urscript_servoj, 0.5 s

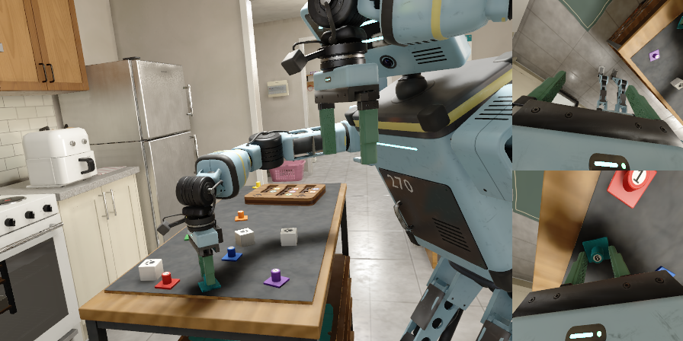R joints 115 10 -99 56 -86 81 39, 625 -77 877, -1 0 -100, 13 -99 0, 40. L joints -7 132 62 105 128 -97 50, 421 264 1188, 0 0 -100, 0 -100 0, 110. Torso joints 411. Base. Camera 691 778 1275, -23 -96 -18, -96 25 -10
servoj([2.0028, 0.1659, -1.7343, 0.9826, -1.4932, 1.4204, 0.6843]) # right
rq_move(162) # right
servoj([-0.1285, 2.3097, 1.0744, 1.8263, 2.2375, -1.6981, 0.8741]) # left
rq_move(0) # left
set_torso([0.411])
set_base([0.000, 0.000, 0.0000])

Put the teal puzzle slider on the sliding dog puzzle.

servoj([2.0003, 0.1661, -1.7354, 0.9823, -1.4944, 1.4180, 0.6839]) # right
rq_move(227) # right
